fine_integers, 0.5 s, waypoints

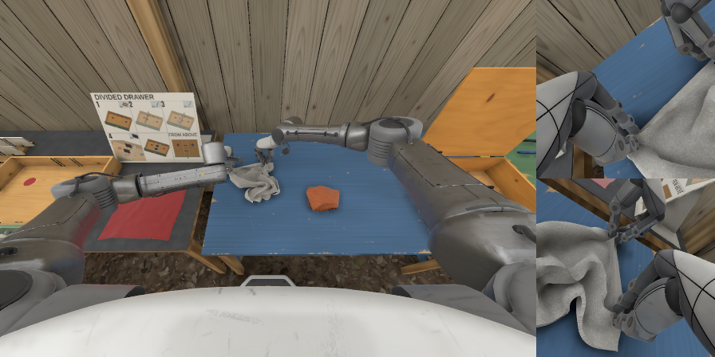R 687 21 28, 0 0 -100, 20 98 0, 0, tips 16 37 133, 24 51 135, 6 51 133, -11 52 132. L 656 176 27, 0 0 -100, -100 -5 0, 0, tips 16 -35 134, 24 -51 135, 6 -52 134, -11 -51 131. Base. Head 0 55. Camera 130 1 685, 57 0 -82, 0 -100 0
68712,2100,2777,-3220,-31219,-41,0,1642,3724,13350,2367,5130,13475,580,5121,13343,-1144,5153,13155,65598,17559,2725,22791,-21614,-73,14,1602,-3482,13357,2422,-5072,13452,634,-5161,13444,-1089,-5108,13146,0,0,0,3,9596

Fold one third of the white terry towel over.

68557,2062,7198,-3217,-31234,-55,0,1853,5796,12649,2149,3955,12935,572,4611,13169,-1144,5222,13153,65430,17567,7249,22814,-21631,-28,51,1798,-5620,12674,2157,-4022,13010,551,-4463,13159,-1090,-5178,13144,3,-4,2,-3,9596
